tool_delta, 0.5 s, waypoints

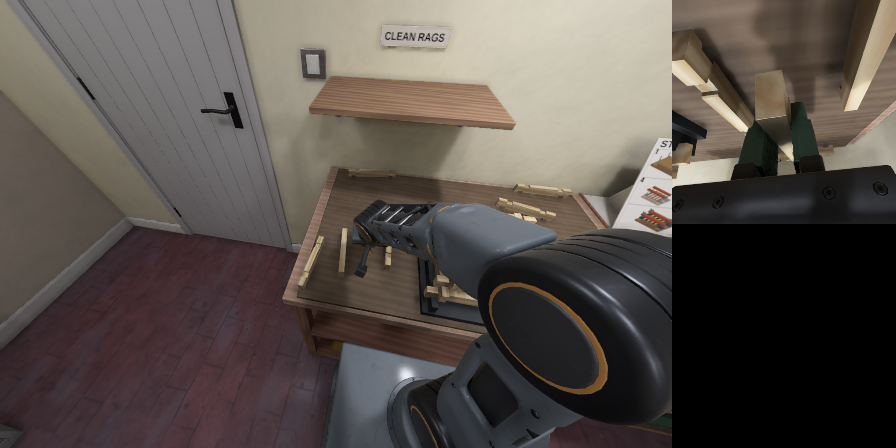R 95 516 403, 6 90 44, -99 0 14, 16. Base. Camera 1398, 0 74 67, 100 0 0

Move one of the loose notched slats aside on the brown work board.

R508500511500500501486 B500500500
